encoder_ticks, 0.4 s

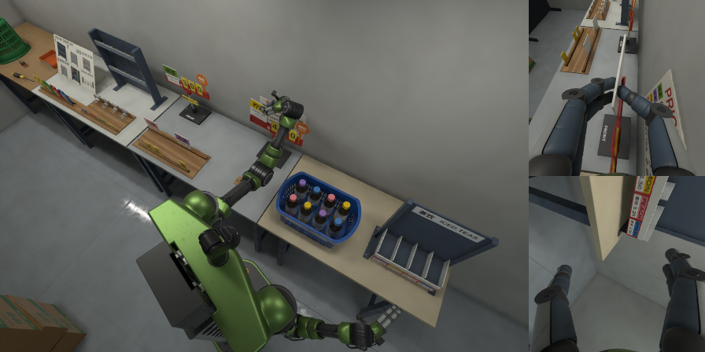R joints 50 7 134 6 -109 -48, 465 -537 109, 90 -20 -39, 43 29 85, 126, tips 0 -75 146, 12 74 147, -12 74 147. L joints 13 67 75 -47 -94 143, 655 550 376, -35 74 -58, 92 40 -5, 0, tips 0 7 144, 12 -7 146, -12 -7 146. Torso joints 366. Base. Camera 4 -285 1442, 32 41 -86, 78 -62 -1
2615,2132,3573,2113,802,1506,126,0,-75,146,12,74,147,-12,74,147,2198,2806,2902,1518,982,3674,0,0,7,144,12,-7,146,-12,-7,146,366,0,0,2048

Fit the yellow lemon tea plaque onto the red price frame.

2615,2133,3573,2113,802,1506,126,0,-75,146,12,74,147,-12,74,147,2195,2806,2899,1517,983,3677,0,0,-10,135,12,10,137,-12,8,139,366,0,0,2048
